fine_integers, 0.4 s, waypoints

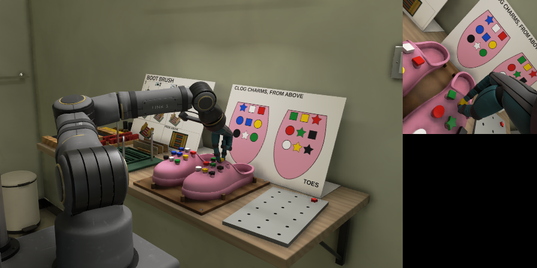R 549 128 98, 0 0 -100, 100 1 0, 4, tips 13 25 105, 13 47 106, 6 38 53. Base. Camera -238 -530 420, 71 67 -24, 69 -72 3
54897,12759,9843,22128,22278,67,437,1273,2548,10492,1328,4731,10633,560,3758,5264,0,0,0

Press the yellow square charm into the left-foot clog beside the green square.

54856,12859,9248,22123,22281,68,0,1521,4851,9541,1779,2577,9582,559,3758,5364,3,-6,0
